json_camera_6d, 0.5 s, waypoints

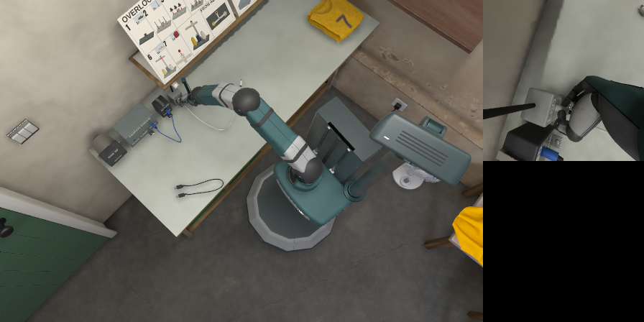R -298 -287 1721, -83 17 54, 48 -27 83, 1, tips 17 35 106, 18 57 109, 6 45 63. Base. Camera 1583, -2 -31 -95
{"arm": {"position": [-0.298, -0.287, 1.721], "rotation": [-0.288, -0.948, -0.139, 0.484, -0.269, 0.833], "gripper": 0.001, "thumb": [0.017, 0.035, 0.106], "index": [0.018, 0.057, 0.109], "middle": [0.006, 0.045, 0.063]}, "base": [0.000, 0.000, 0.000]}

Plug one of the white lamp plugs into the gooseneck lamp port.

{"arm": {"position": [-0.296, -0.283, 1.720], "rotation": [-0.289, -0.947, -0.138, 0.486, -0.270, 0.831], "gripper": 0.000, "thumb": [0.018, 0.037, 0.105], "index": [0.020, 0.052, 0.106], "middle": [0.006, 0.045, 0.065]}, "base": [0.000, 0.000, 0.000]}
